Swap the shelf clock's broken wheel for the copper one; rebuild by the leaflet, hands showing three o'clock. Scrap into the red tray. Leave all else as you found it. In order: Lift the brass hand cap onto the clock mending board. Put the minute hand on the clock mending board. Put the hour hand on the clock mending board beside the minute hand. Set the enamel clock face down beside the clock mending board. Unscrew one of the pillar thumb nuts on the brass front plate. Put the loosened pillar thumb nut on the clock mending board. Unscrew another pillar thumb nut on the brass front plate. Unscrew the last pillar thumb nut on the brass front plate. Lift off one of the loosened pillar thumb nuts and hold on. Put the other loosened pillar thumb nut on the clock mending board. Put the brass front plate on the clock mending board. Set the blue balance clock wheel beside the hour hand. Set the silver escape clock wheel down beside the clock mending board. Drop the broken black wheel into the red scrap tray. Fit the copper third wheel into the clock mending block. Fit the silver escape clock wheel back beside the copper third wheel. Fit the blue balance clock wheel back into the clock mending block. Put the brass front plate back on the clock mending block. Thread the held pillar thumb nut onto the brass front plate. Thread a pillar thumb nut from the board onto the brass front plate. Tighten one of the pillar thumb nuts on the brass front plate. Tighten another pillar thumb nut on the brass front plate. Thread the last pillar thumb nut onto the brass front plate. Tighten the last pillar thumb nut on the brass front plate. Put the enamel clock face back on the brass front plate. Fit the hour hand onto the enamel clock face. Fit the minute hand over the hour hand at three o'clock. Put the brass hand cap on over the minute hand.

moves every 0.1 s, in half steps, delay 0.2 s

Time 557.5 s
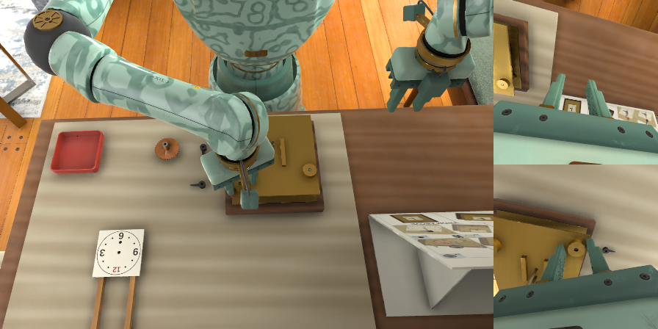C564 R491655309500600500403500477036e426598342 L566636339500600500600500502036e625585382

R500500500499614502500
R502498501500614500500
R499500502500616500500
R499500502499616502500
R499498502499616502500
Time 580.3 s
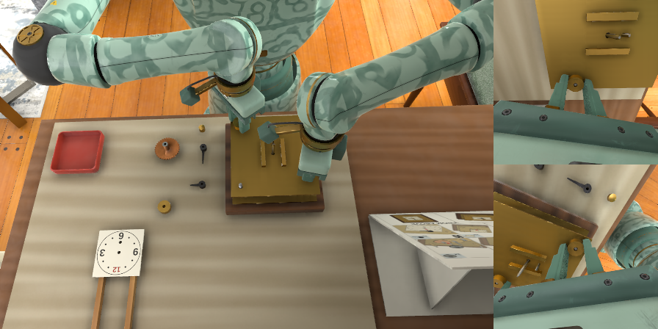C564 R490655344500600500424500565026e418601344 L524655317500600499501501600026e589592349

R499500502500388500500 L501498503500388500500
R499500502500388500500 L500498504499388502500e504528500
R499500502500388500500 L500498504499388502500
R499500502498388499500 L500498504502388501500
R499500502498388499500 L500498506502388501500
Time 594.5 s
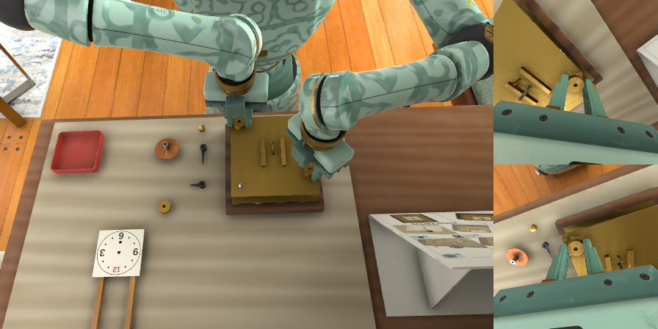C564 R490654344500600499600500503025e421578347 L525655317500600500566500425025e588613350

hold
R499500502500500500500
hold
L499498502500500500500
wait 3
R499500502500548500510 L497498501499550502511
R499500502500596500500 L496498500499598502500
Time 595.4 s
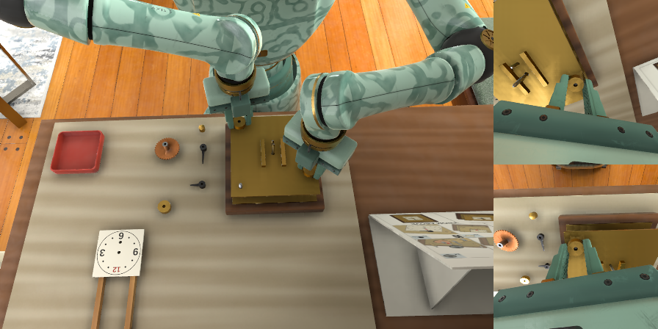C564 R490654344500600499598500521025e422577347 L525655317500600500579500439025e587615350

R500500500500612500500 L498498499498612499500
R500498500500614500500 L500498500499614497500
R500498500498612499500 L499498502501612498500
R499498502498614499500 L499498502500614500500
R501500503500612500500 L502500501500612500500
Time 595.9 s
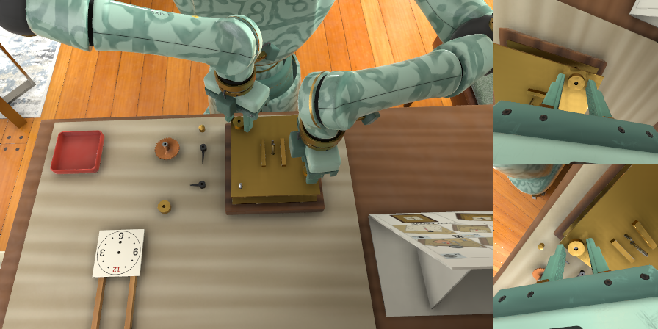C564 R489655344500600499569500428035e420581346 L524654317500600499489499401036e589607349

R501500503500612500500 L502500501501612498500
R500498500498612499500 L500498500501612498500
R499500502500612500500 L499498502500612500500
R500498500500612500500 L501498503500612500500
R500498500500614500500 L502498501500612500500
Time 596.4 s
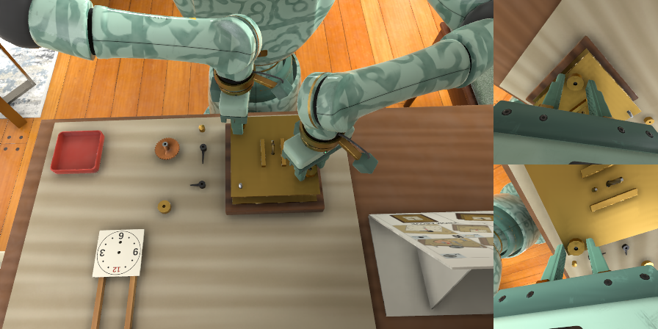C564 R490655344500600499469499405035e419586345 L524654317500600500407500463036e589600349

R499500502500612500500 L500498500498612499500
R499500502500614500500 L499500502498614499500
R502500501500612500500 L499498502500612500500
R502498501499612502500 L499498502500612500500
R499498502499612502500 L499500502501610498500e497488501
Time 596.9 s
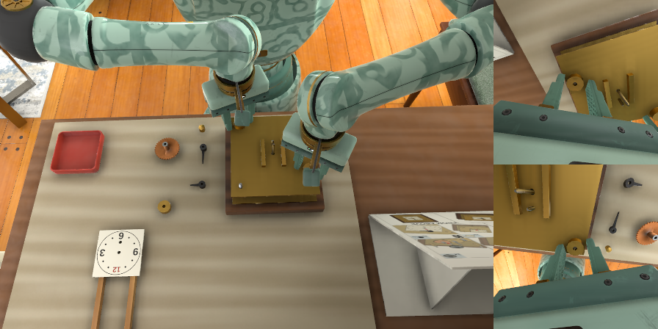C564 R490655344500600500404500474035e418591345 L524655317500600499418500557036e589595349

R499500502498614499500 L502498501501612498500
R500500500498612499500 L500498500500612500500
R500500500500610500500e501520498 L499498502500612500500
R501500503500612500500 L499498502500612500500
R499498502500614500500 L499500502501614498500
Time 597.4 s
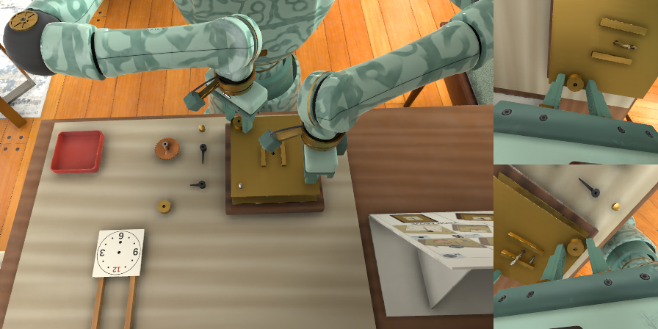C564 R490655344500600499431501573035e418598344 L524654317500600499512501599036e588591350

R499498502500612500500 L500498500501612498500
R500500500500604500500 L502498501500604500500
R502500501500564500500 L502498501500564500500
R501500503500522500500 L499500502500522500500
hold
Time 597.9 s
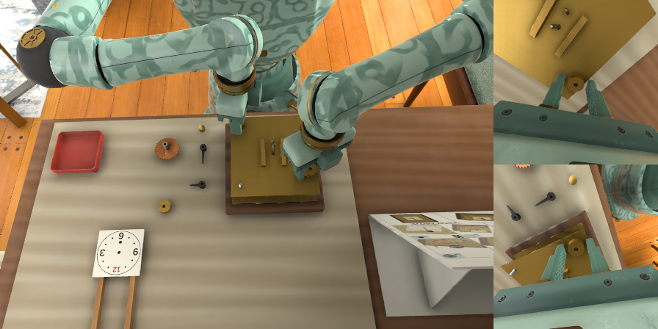C564 R490655344500600499525501597035e418606344 L524654317500600499590501543036e588586350

hold
R500498500500450500465 L502498501500452500464
R500498500500402500500 L502498501500404500500
R500498500500390500500 L499498502500388500500
R499498502500388500500 L499500502499386502500
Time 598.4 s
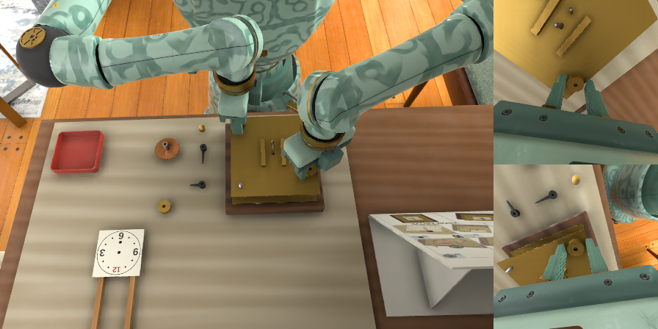C564 R490655344500600499504501600026e418605344 L524654317500600499580501561026e588587350

R499498502500386500500 L499500502499386502500
R499498502500388500500 L499498502500388500500
R499498502500386500500 L501498503500388500500
R499498502499388502500 L501498503499388502500
R499498502499388502500 L501498503499386502500
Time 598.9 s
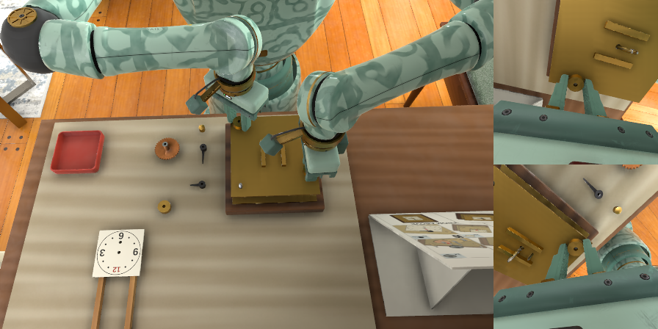C564 R490655344500600500409500541026e418595344 L524654317500600499473501596026e588591350

R499498502500388500500 L500498504500388500500
R499498502500386500500 L498498504500388500500
R499498502500388500500 L498498504501388503500e503528499
R499498502498388499500 L498498504501388503500
R499498502498388499500 L498498504501388503500
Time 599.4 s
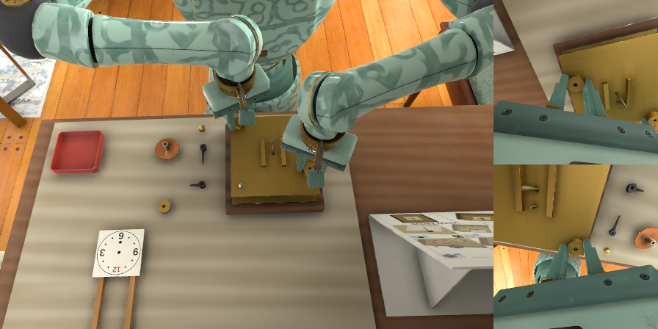C564 R490655344500600500415500447026e419590345 L524654316500600499405500531026e589595349

R499498502500388500500 L498498504499388502500
R499498502500388500500 L498498504499388502500
R499498502500388500500 L497498503499388502500
R499500502500388500500 L497498503500388504500
R499500502500386500500 L497498503498386504500
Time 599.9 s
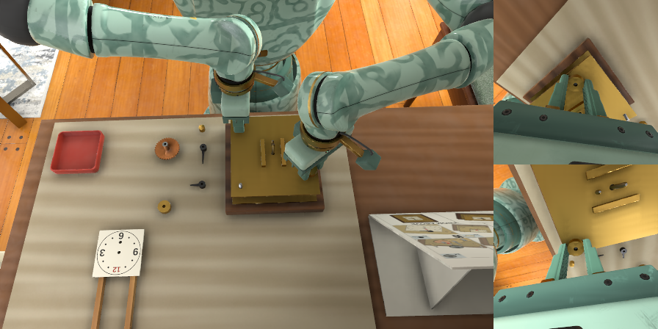C564 R490654344500600500517500401026e420583346 L525654317501600499436500424026e589603349

R499500502500388500500 L497498503499388502500
R499500502500386500500 L497498503498388504500
R499500502500388500500 L495498502498390504500
R499500502500388500500 L496498500499388502500
R499500502500396500500 L496498500499396502500
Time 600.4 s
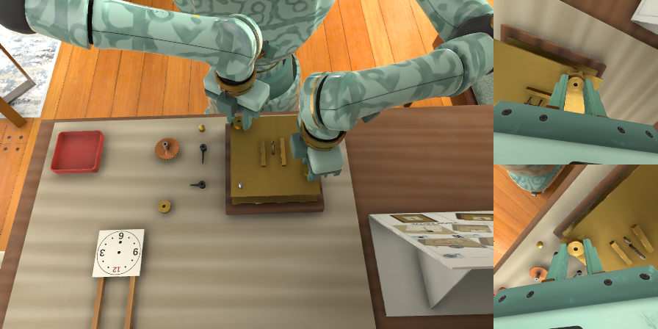C564 R490654344500600500592500460026e421579347 L525654317500600500528500404026e589609349

R499500502500436500500 L496498500499436502500
R499500502500480500500 L496498500497480501500
R499500502500496500500
L497498501499500502500
hold
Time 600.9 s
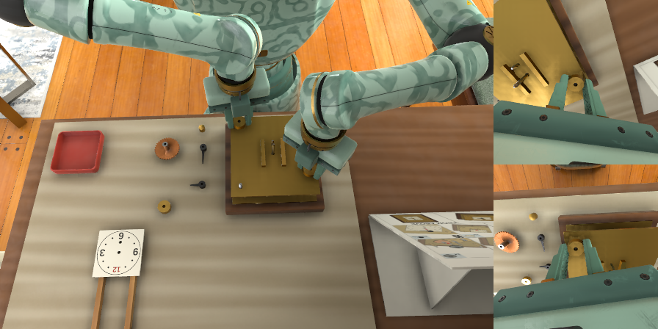C564 R490654344500600499598501519026e422577347 L525654317500600500578500437026e588614350

R499500502500508500510 L496498500500508500510
R499500502500546500500 L496498500500548500500
R499500502500586500500 L497498501500588500500
R500498500498604499500 L502498501500604500500e506482500
R500498500498606499500 L500498500500606500500
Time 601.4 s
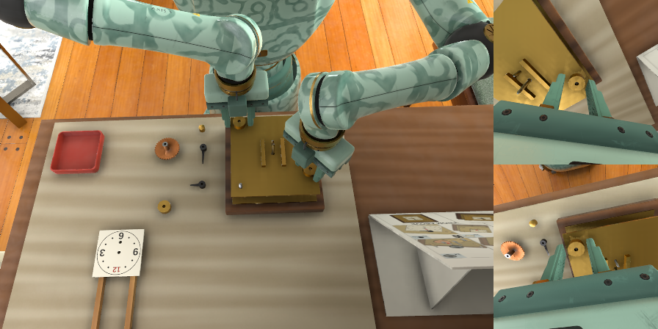C564 R489655344500600500600500495036e422577347 L524654317500600500560500420036e588613349

R500498500500608500500 L499500502500608500500
R499500502500608500500 L499500502500606500500
R501498503500606500500 L502498501500604500500
R502498501500596500500 L502498501498598499500
R500500500498560499500 L499498502498562499500
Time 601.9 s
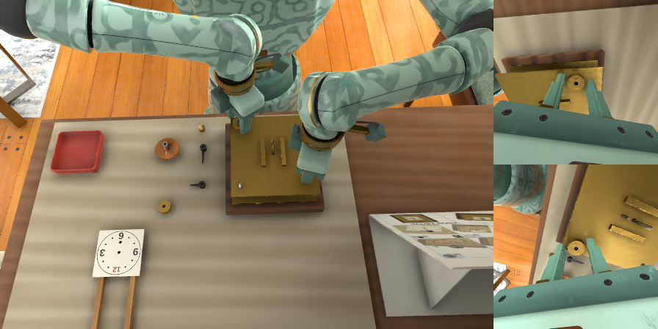C564 R490654344500600499548500412036e420581346 L524654317500600500464500407036e589606349

R500500500498522499500 L499498502
L500498500500502500500
hold
hold
R499498502500454500464 L499498502500456500464
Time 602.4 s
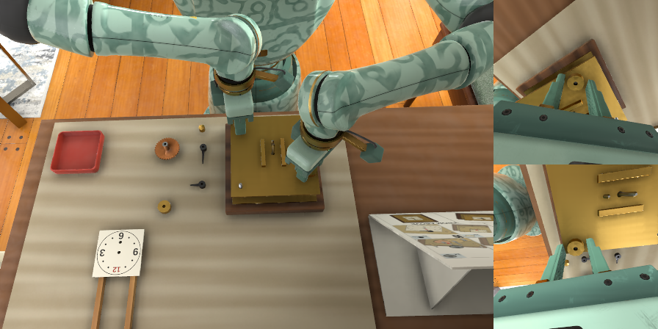C564 R490654344500600499512499401036e420583346 L524654317500600499432499427036e589603349

R499498502500412500500 L499496502500412500500
R499496502500398500500 L500496500499398502500
R499496502500398500500 L500496500499398502500
R499496502500398500500 L499496502499396502500
R499494502500398500500 L499494502499398502500
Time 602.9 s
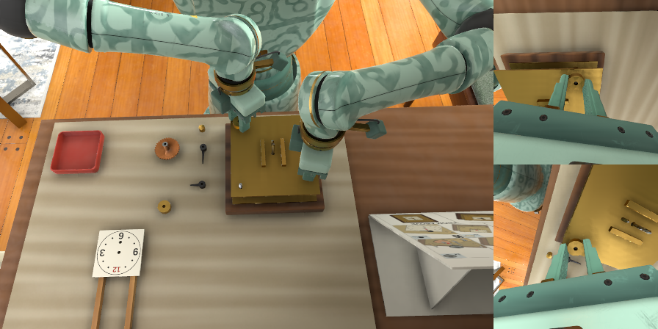C564 R490654344500600499576499434026e420580347 L524654317500600499498499400026e589607349

R499494502500398500500 L499496502500400500500
R499494502500404500500 L499498502500404500500
R499492502500442500500 L499498502500442500500
R499494502500482500500 L499498502500482500500
hold
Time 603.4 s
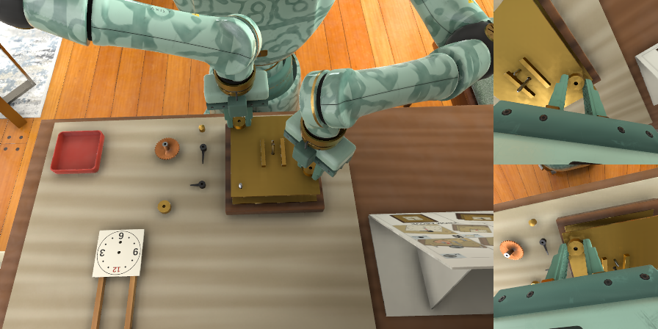C564 R490654344500600499599500513026e421577347 L524653317500600499573499432026e588613349

hold
R496476500499500502500 L505476504
R489456495499504502500 L514458508
R468462484500534500500 L543464520
R447480471500564500500 L574480529
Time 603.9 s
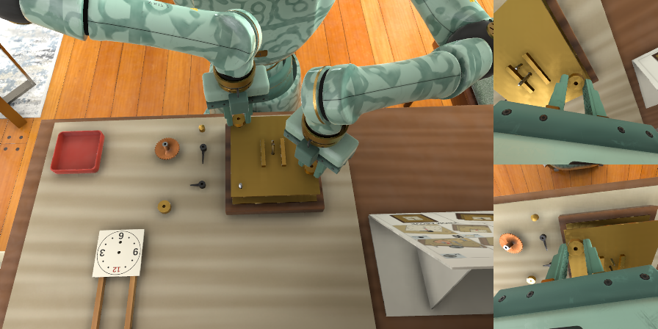C564 R489649343499600499599501512026e420574349 L526649317500600499574500433026e589610350

R432492460499582502500 L587494535
R422498454499594502500 L590498538
R414498451499598502500 L590498538
R414500451499598502500 L592500539
R420504453497596501500 L590504538
